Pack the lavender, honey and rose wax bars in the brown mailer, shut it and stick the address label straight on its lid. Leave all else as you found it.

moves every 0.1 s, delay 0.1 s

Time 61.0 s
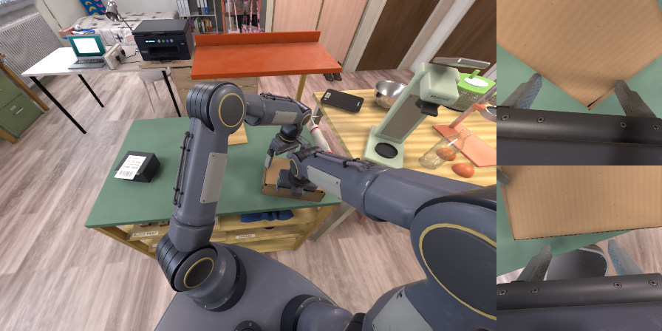C551 R539638328503598521599500485080e551533254 L532644366487599502416490446104e486549322

R499477491493500501500 L500503497510500498500
R500481495495500501500 L500503497506500498500
R500491497 L500502497503500498500
hold
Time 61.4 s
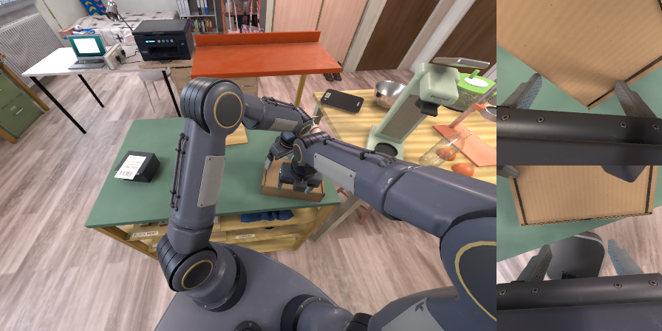C551 R539631325502599513599500485080e554532251 L533645366488599511416496446104e485547319

hold
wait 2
L500492498500499499500
L500480499500498499500
L500462501501492499500
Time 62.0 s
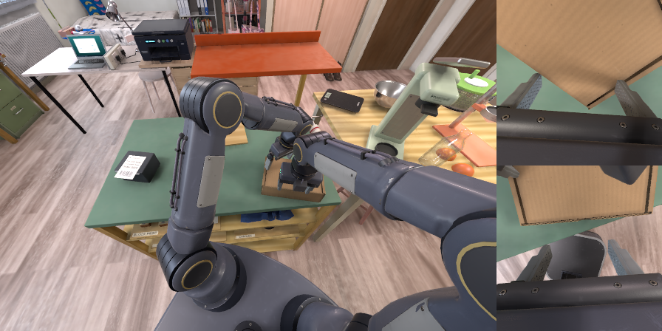C551 R539631325502599513599500485080e553532251 L532643365488599511416496445104e484546317

L500454502501486499500
L500468501500489500500
L500487500
hold
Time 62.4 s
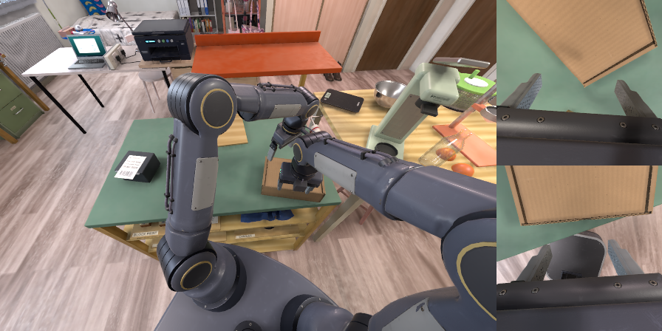C551 R539631325502599513599500485080e554532252 L533628366488599510424497435104e482543315

hold
hold
hold
B498501503
B492503513
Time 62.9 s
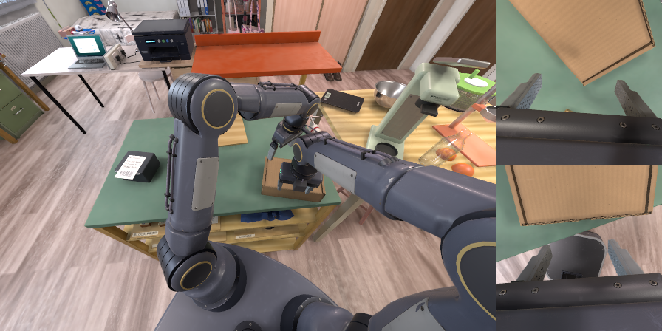C551 R539631325502599513599500485080e553532251 L532628366487599509425496434104e482543315

B483507526
B473510540
B465513553
B460514562
